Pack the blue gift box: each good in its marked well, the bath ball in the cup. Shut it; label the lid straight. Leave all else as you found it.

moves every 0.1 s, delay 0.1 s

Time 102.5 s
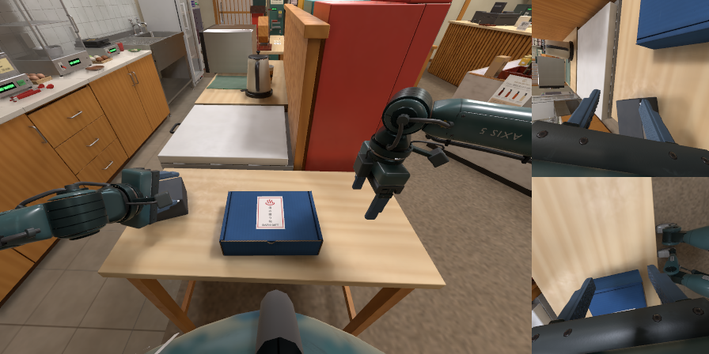C542 R561592330499600501498501400080e617534279 L443592343522555581485584447060e368550259

R518497498
R506499500
hold
R500500500
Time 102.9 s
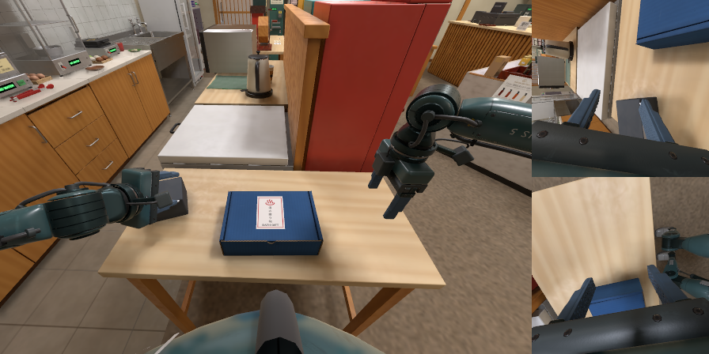C542 R566591329500600500498500400080e620534276 L443592343522555581485584447060e368550259

hold
hold
hold
hold
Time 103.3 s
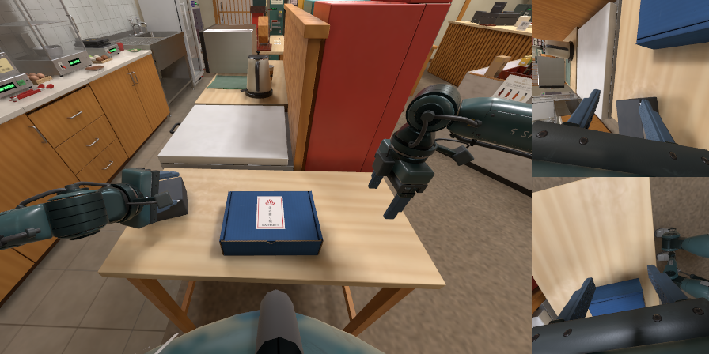C542 R566591329500600500498500400080e620534276 L443592343522555581485584447060e368550259

hold
hold
hold
hold
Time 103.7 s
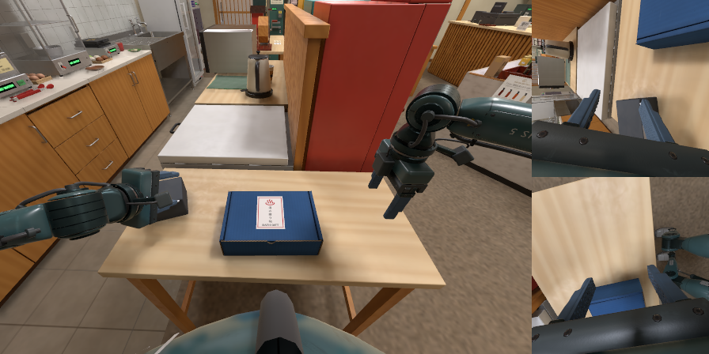C542 R566591329500600500498500400080e620534276 L443592343522555581485584447060e368550259

done
